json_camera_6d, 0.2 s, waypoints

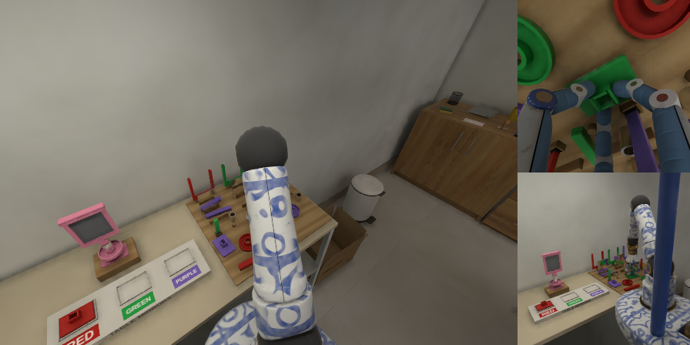R 6 186 898, 0 76 65, -85 -34 40, 24, tips 0 -20 147, 18 10 147, -17 10 147. Base. Camera 1618, 0 -76 -65
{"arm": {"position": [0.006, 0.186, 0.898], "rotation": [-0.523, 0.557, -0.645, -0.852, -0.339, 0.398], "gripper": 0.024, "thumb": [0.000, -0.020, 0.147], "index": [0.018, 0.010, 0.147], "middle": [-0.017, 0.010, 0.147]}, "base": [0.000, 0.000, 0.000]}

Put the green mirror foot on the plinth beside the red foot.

{"arm": {"position": [0.005, 0.184, 0.897], "rotation": [-0.523, 0.557, -0.645, -0.853, -0.339, 0.397], "gripper": 0.007, "thumb": [0.000, -0.014, 0.144], "index": [0.010, 0.006, 0.143], "middle": [-0.012, 0.007, 0.143]}, "base": [0.000, 0.000, 0.000]}
